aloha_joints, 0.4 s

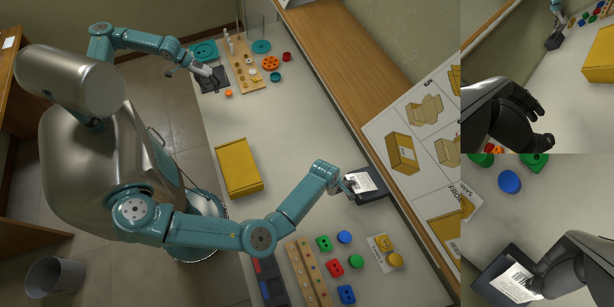R joints 69 35 -66 60 51 -61 -145, 692 -355 120, 90 -16 -42, -41 7 -91, 0, tips 14 39 124, 17 49 125, 4 51 123. L joints 52 82 -57 129 73 -41 9, 418 261 202, 10 -9 -99, -76 64 -14, 31, tips 15 -24 124, 21 -69 126, 4 -70 125. Torso joints 341. Base. Camera 273 -485 993, 9 46 -88, 90 -43 -13
[0.915, 1.430, -0.994, 2.254, 1.277, -0.719, 0.157, 0.32, 0.015, -0.024, 0.124, 0.021, -0.069, 0.126, 0.004, -0.070, 0.125, 1.198, 0.609, -1.151, 1.040, 0.893, -1.071, -2.523, 0.00, 0.014, 0.039, 0.124, 0.017, 0.049, 0.125, 0.004, 0.051, 0.123, 0.341, 0.000, 0.000, 0.000]

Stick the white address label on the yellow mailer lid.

[0.915, 1.430, -0.994, 2.254, 1.276, -0.719, 0.157, 0.32, 0.015, -0.024, 0.124, 0.021, -0.070, 0.126, 0.004, -0.070, 0.125, 1.190, 0.786, -1.128, 1.429, 0.832, -1.193, -2.338, 0.00, 0.017, 0.058, 0.116, 0.019, 0.036, 0.120, 0.004, 0.050, 0.122, 0.341, 0.000, 0.000, 0.000]
